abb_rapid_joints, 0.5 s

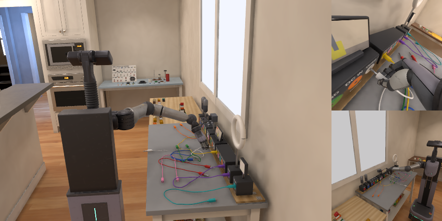R joints 88 19 -73 81 -122 49 -81, 236 -647 854, 15 -38 -91, -99 -11 -12, 8, tips 14 28 105, 18 49 106, 3 48 106, -11 40 102. Torso joints 748. Base. Camera -1306 -335 1582, 96 -4 -29, -5 -100 -4
MoveAbsJ [88.1,18.9,-73.1,81.2,-122.5,49.1,-81.3], vmax, fine, tool0;
g_MoveTo 8.0;
Set_thumb [13.8,28.3,105.0];
Set_index [18.1,49.4,106.3];
Set_middle [2.9,48.4,105.7];
Set_ring [-10.6,40.2,101.6];
Set_torso [748.5];
Set_base [0.0,0.0,0.0];

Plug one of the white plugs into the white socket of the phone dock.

MoveAbsJ [87.8,19.9,-73.3,79.6,-122.6,49.5,-80.9], vmax, fine, tool0;
g_MoveTo 0.0;
Set_thumb [16.5,60.8,88.5];
Set_index [16.3,28.8,96.7];
Set_middle [3.8,37.3,100.3];
Set_ring [-10.1,37.9,100.5];
Set_base [-0.2,0.0,0.0];
